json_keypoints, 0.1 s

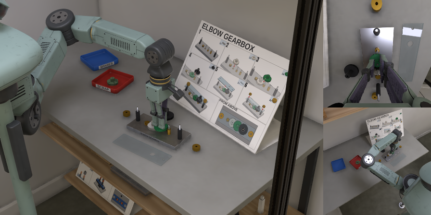R 585 -241 54, 0 0 -100, -100 5 0, 13. Base. Camera -470 -1032 981, 67 50 -55, 59 -81 -2
{"arm": {"points": [585.2, -240.9, 174.1, 601.6, -241.7, 54.1, 568.9, -239.9, 54.1]}, "base": [0.0, 0.0, 0.000]}

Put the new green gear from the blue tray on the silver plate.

{"arm": {"points": [585.2, -240.9, 174.1, 609.2, -242.1, 54.1, 561.3, -239.6, 54.1]}, "base": [-0.2, -0.1, 0.000]}
